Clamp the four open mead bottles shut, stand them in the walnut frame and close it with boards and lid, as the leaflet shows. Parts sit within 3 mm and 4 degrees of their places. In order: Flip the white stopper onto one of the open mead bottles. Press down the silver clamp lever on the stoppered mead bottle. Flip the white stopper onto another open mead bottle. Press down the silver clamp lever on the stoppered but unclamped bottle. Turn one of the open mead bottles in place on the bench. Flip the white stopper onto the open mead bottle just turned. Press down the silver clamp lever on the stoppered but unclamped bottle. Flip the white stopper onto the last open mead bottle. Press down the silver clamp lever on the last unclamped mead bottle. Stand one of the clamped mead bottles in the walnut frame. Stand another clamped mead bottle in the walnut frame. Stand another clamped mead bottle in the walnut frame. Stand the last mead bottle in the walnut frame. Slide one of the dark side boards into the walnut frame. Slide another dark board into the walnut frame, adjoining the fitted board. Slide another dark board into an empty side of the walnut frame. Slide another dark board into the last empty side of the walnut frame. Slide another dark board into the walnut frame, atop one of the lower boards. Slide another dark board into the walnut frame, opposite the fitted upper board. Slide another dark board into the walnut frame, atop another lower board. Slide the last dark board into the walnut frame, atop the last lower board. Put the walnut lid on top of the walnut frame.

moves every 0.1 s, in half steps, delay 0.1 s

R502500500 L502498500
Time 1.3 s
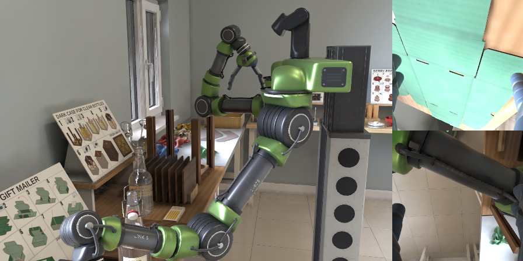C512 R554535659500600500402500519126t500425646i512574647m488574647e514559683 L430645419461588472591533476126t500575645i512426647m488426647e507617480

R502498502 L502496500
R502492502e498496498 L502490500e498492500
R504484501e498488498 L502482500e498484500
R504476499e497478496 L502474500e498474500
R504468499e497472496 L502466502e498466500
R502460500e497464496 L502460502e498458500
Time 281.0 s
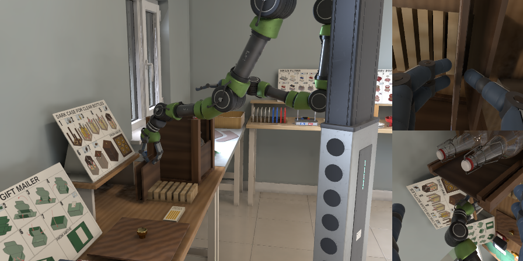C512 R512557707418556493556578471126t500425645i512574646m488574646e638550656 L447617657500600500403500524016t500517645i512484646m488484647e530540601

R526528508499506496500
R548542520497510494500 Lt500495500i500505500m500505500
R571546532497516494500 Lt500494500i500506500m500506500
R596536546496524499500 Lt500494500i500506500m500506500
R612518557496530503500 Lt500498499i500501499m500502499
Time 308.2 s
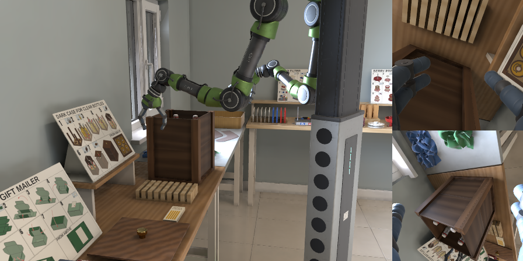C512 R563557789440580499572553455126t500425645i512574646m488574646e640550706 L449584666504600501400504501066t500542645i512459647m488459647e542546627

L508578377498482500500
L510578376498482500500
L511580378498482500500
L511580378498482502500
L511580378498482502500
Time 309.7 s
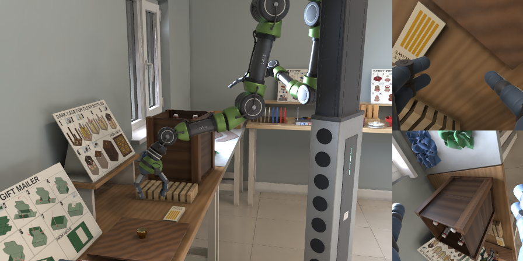C512 R563557789440580500572553455126t500425645i512574646m488574646e640550706 L455634592500600501407501464066t500542645i512459647m488459647e551549612

hold
hold
hold
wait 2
L500500502
hold
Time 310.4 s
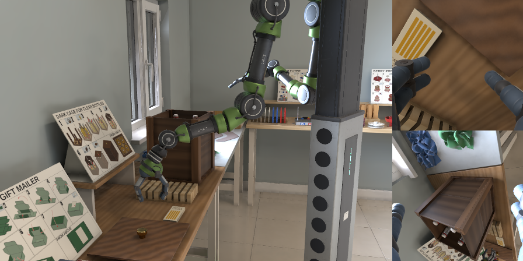C512 R563557789440580500572553455126t500425645i512574646m488574646e640550706 L455634591500600500407500464066t500542645i512459647m488459647e551549612

hold
hold
B500501501
B501509509
B503522523
B505536537
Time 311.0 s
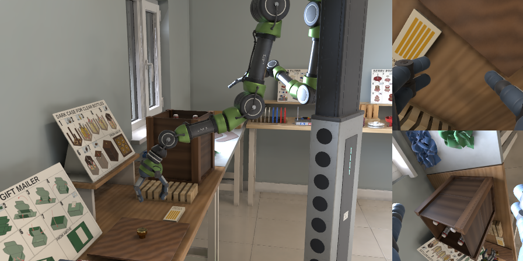C512 R559558788440580498572553456126t500425645i512574646m488574646e635550704 L454634587499600500408499462066t500542645i512459647m488459647e549549607

B506544545
B505544544
B504536536
B503522523
hold
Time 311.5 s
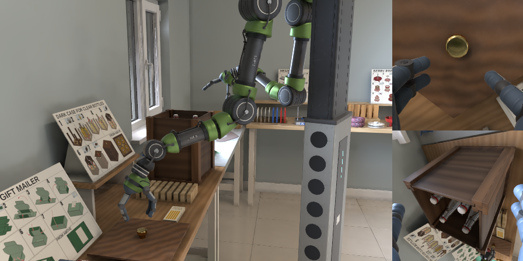C512 R522557762442581491578553467126t500425645i512574646m488574646e614550693 L446636550501600501414501450066t500542645i512459647m488459647e540549587

hold
hold
hold
hold
hold
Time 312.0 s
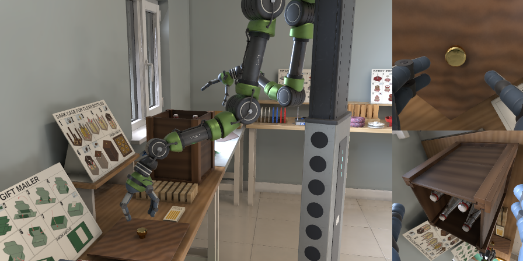C512 R523558763441580489578553468126t500425645i512574646m488574646e611550693 L449634549499600499414499448066t500542645i512459647m488459647e539549585

hold
hold
hold
hold
hold
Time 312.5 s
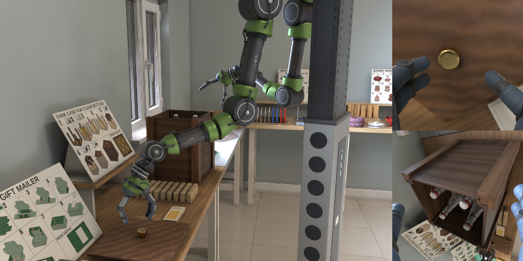C512 R521557761441580490578553468126t500425645i512574646m488574646e611550692 L448635548500600500414500448066t500542645i512459647m488459647e540549585

hold
L502512498
L506524497
L506534499
L506534501
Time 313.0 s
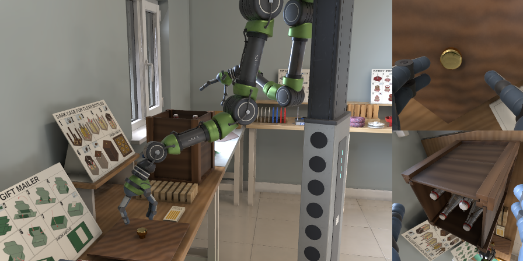C512 R521557761441580489578553468126t500425645i512574646m488574646e611550692 L448637548500600500414500448066t500542645i512459647m488459647e539549584

L504524501
hold
hold
hold
L507510503t500496500i500504500m500504500
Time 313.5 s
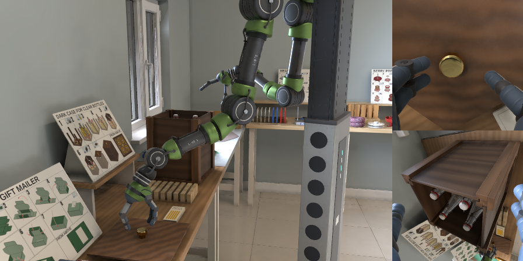C512 R521557761441580489578553468126t500425645i512574646m488574646e611550692 L449641548500600500414500448066t500542645i512459647m488459647e537548584

L511522506t500495500i500505500m500505500
L512532508t500495500i500505500m500505500
L509534506t500495500i500505500m500505500
L505534503t500495500i500505500m500505500
L504532501t500495500i500505500m500505500
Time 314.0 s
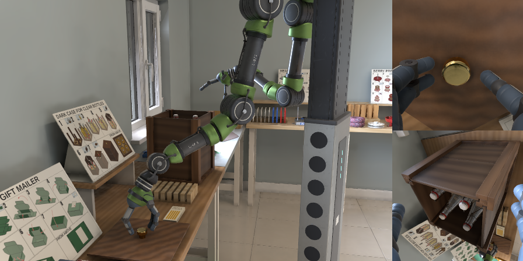C512 R521557761441580489578553468126t500425645i512574646m488574646e611550692 L450648549500600500414500448052t500535645i512466647m488466647e535548583

L502520500t500495500i500505500m500505500
Lt500495500i500505500m500505500
Lt500495500i500505500m500505500
Lt500495500i500505500m500505500
Lt500495500i500505500m500505500
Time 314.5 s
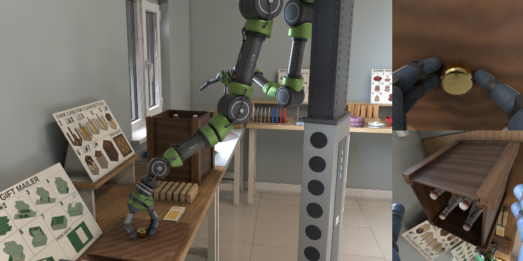C512 R521557761441580489578553468126t500425645i512574646m488574646e611550692 L450651549500600500414500448038t500528645i512473647m488473647e534547583

Lt500495500i500505500m500505500
Lt500495500i500505500m500505500
Lt500499500i500505500m500505500
Lt500501500i500505500m500505500
Li500505500m500505500
Li500500499m500502500
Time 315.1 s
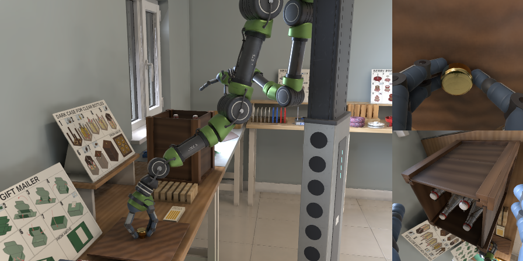C512 R521557761441580489578553468126t500425645i512574646m488574646e611550692 L450651549500600500414500448027t500525646i512481647m488481647e534547583

Lt500487496i500508497m500508497
Lt500476490i500517493m500517493
L500496500t500468485i500524490m500524489
L500486500t500473487i500523490
L500476500i500523490m500523490
L502464500
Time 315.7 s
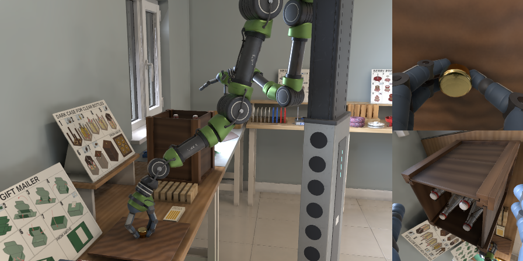C512 R521557761441580489578553468126t500425645i512574646m488574646e611550692 L450651549500600500414500448018t500519644i512484645m488484646e534547583

L502456500
L502446500t500474487
L502450500
L500462500
hold
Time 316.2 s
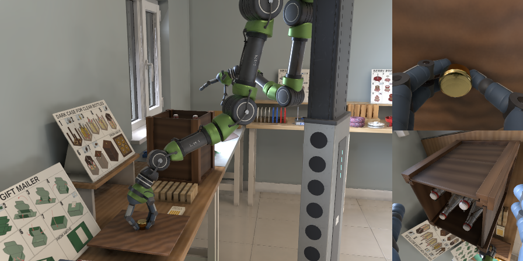C512 R521557761441580489578553468126t500425645i512574646m488574646e611550692 L450641549500600500414500448018t500519644i512484645m488484645e539549585

hold
L502494500
hold
R507500503
R520504509500504498500 L503490506
R536510518497510496500 L504484513
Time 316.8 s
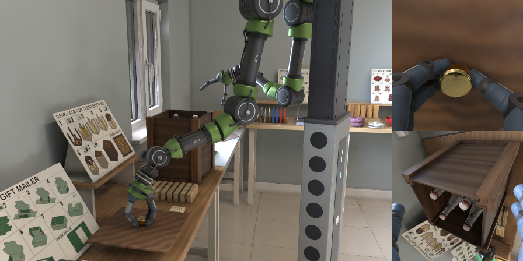C512 R521557761441580490578553468126t500425645i512574646m488574646e611550692 L450641549500600500414500448018t500519644i512484645m488484645e540549585

R547514524497512496500 L505474528500502500500
R549516524497512496500 L505462540
R536510518497508496500 L504450558500502500500
R520506509 L507440574500502500500
L508428588500504500500
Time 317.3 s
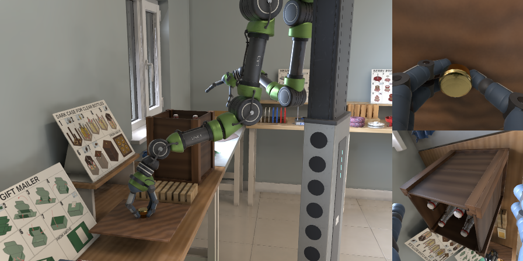C512 R529560766443582492577550461126t500425645i512574646m488574646e613550691 L451633559500600500414500449018t500519644i512484645m488484645e546550588

L507422596
L508418600500504500500
L508416604502504500500
L511416606502504500500
L511416606502504500500
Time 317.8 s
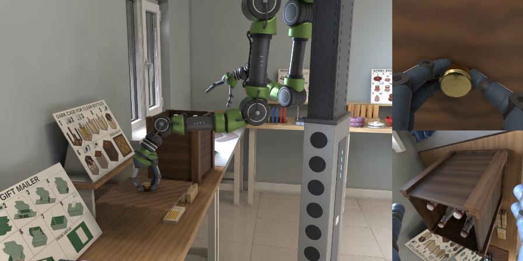C512 R530561766443582492577550461126t500425645i512574646m488574646e613550691 L452618579500600500412500452018t500519644i512484645m488484645e553550591

L511416606500504500500
L509416606500504500500
L511416606502504498500
L511416608502504498500
L511418608502504500500
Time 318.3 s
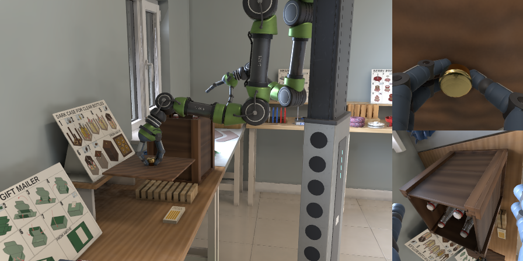C512 R530561766443582492577550461126t500425645i512574646m488574646e613550690 L454598605500600499411500455018t500519644i512484645m488484645e553550592

L511418610502504500500
L513420609
L514422611502504500500
L516426611504504497500
L516426613
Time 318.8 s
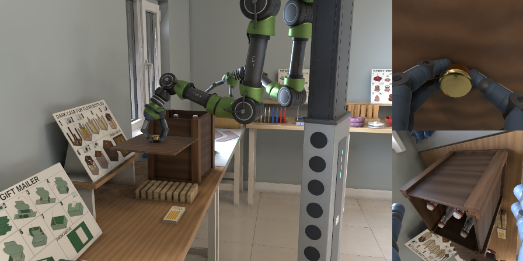C512 R530561766443582492577550461126t500425645i512574646m488574646e613550690 L457582629500600500410500457018t500519644i512484645m488484645e546550597

L518430615
L519434617502502500500
L521440618
L523444620504502499500
L526452621
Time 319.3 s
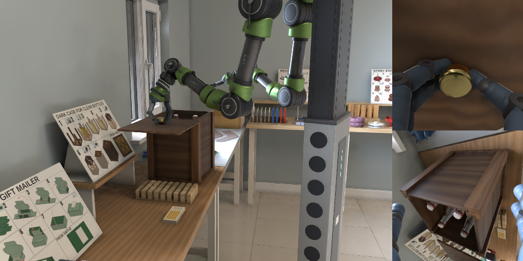C512 R530561766443582492577550461126t500425645i512574646m488574646e613550690 L461569656501600502409501458018t500519644i512484645m488484645e536546609

L528460623
L530468625500500500500
L532474624498500500500
L535482626
L537486626498500500500
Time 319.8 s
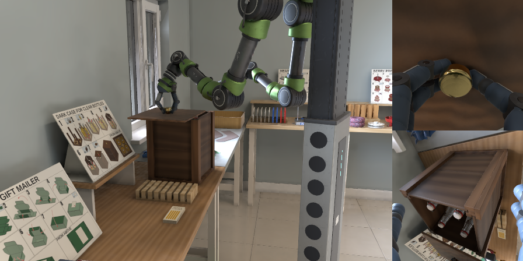C512 R530561766443582492577550461126t500425645i512574646m488574646e613550690 L467563684501600501409501458018t500519644i512484645m488484645e530540626

L537492626
L536494624
L538498621t500475488i500523489
L537502615
L532506602
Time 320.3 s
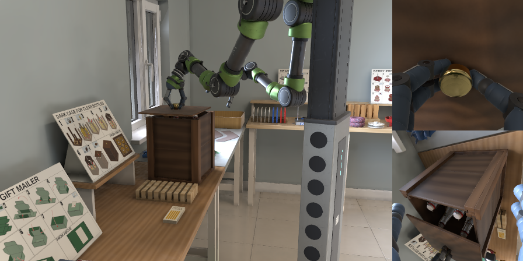C512 R530561766443582492577550461126t500425645i512574646m488574646e613550690 L475564712500600500409500458018t500519644i512484645m488484645e529529644

L528508586
L522510565
R501496496 L517510548
L509508527
L504506511
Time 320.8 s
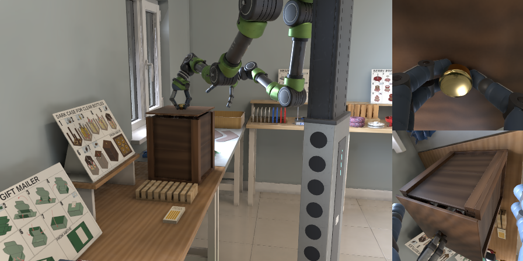C512 R530561766443582492577550461126t500425645i512574646m488574646e613550690 L479567727501600500409501458018t500519644i512484645m488484645e529520655

hold
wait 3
L502494498
R499498496
R499498494
hold
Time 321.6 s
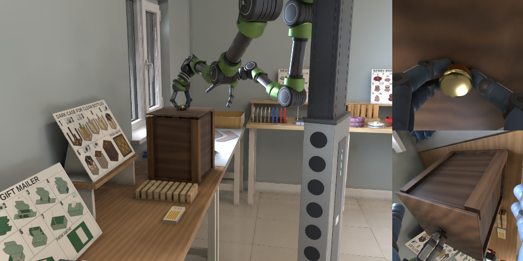C512 R530561766443582492577550461126t500425645i512574646m488574646e613550690 L479568728501600500409501458018t500519644i512484645m488484645e529519655

hold
hold
L499496494500498502500
L499500494
L499504494
L499506496
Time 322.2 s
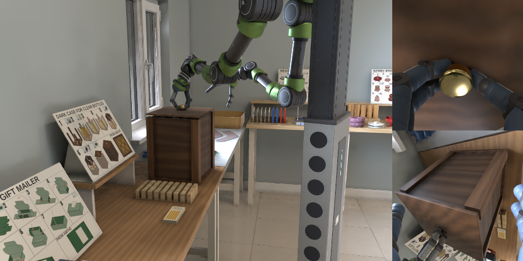C512 R530561766443582492577550461126t500425645i512574646m488574646e613550690 L479568728500600500409500458018t500519644i512484645m488484645e529519655

L501506496
L502504498
L502500498
hold
L501496496
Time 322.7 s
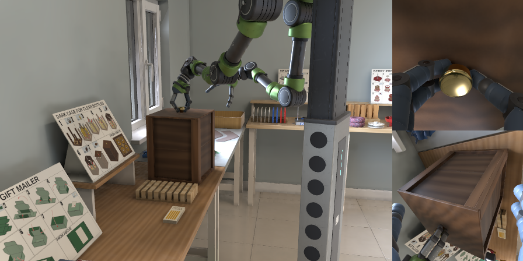C512 R530561766443582492577550461126t500425645i512574646m488574646e613550690 L479571728500600500409500458018t500519644i512484645m488484645e529519655

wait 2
L501500496t500487495i500512495m500511496
L501498496t500501500i500501500m500501500
Lt500502500i500499500m500499500
Lt500502500i500497500m500497500
Lt500502500i500496500m500496500
Lt500508501i500489501m500489501
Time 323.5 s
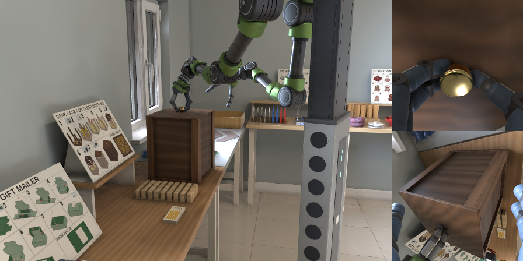C512 R530561766443582492577550461126t500425645i512574646m488574646e613550690 L479571728499600500409500458022t500522644i512483645m488483645e529519655

Lt500518501i500479501m500479501
Lt500518501i500478501m500478501
Lt500514501i500481500m500480500
Lt500502501i500487500m500487500
Lt500497500
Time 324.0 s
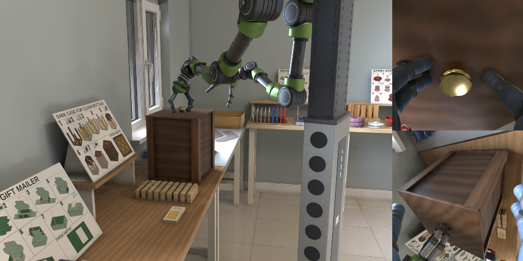C512 R530560766443582492577550461126t500425645i512574646m488574646e613550690 L479570728500600501409500458067t500541646i512457646m488457646e529519655

Lt500490499i500507500m500507500
L502498498t500478495i500521498m500521498
Lt500469490i500531495m500531495
L499494496t500506501i500501501m500502501
L501490496t500517504m500491502
